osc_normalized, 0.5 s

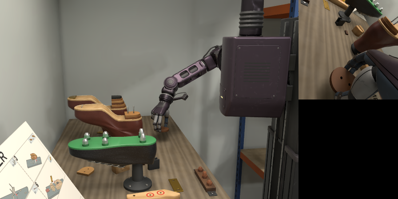R 329 -335 60, 0 0 -100, 45 89 0, 46, tips 12 10 104, 20 68 105, 5 69 105, -8 36 47, -18 35 43. Base. Camera 229 853 456, 13 -97 -22, -99 -13 -1

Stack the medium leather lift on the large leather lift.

[0.035, 0.060, 0.650, -0.005, 0.003, 0.071, 0.23, 0.000, 0.000, 0.000, 0.000, 0.000, 0.000, 0.000, 0.000, 0.000, 0.000, 0.000, 0.000, 0.000, 0.000, 0.000, 0.000, 0.000, 0.000]
